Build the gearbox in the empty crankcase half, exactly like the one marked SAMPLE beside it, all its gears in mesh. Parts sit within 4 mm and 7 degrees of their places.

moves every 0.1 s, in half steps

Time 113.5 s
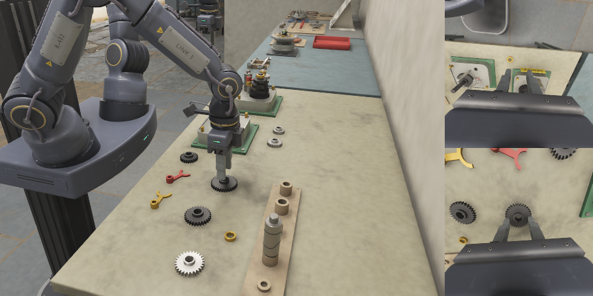C529 R501618431500600500529500596040e444506419 L488575558500600500529500596033e413496569

hold
R496510498
R497522497
R497528497
R499524497
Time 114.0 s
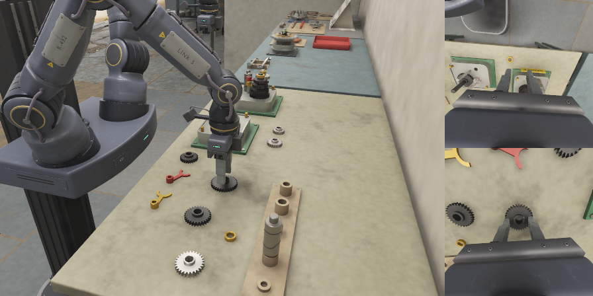C529 R501621431500600500529500596040e446507419 L488575558500600500529500596033e413496569

R498516499
hold
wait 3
R498498499500500500460
hold
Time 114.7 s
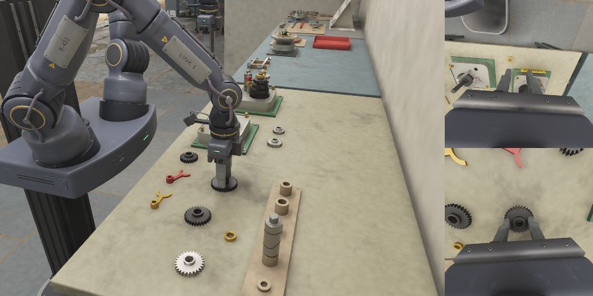C529 R501623431500600500529500596040e447508419 L488575558500600500529500596033e413496569

hold
hold
hold
hold
